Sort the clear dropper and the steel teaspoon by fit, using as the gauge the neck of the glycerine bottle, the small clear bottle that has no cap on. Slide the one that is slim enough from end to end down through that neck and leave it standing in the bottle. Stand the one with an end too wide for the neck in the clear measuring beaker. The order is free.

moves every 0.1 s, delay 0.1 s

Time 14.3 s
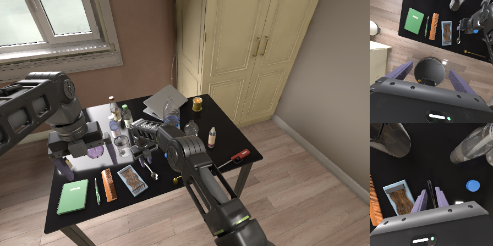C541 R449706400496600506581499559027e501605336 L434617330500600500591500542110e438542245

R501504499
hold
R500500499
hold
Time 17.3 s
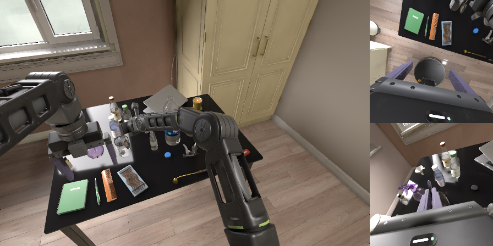C541 R417656423434551555571517569008e517581334 L434617330500600500591500542110e438542245

R482479516525507508500
R487486512522507506500
R492493508517506504500
R496499504511504503500
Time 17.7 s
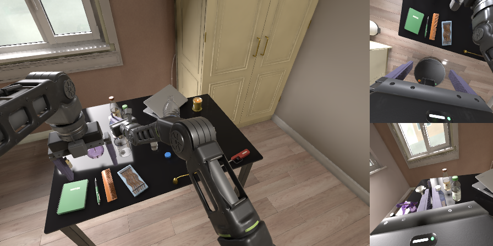C541 R411650428436524573576503565008e503584329 L434617330500600500591500542110e438542246

R498502502507502502500
R499503501
hold
hold
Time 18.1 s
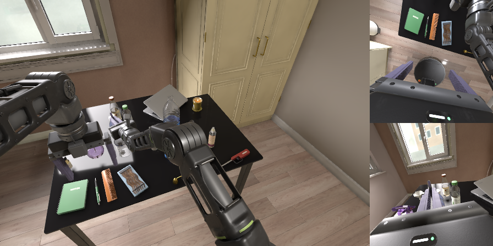C541 R410651429437518576577500564008e501587330 L434617330500600500591500542110e438542245

hold
hold
R501505498
R502511497
R503518497
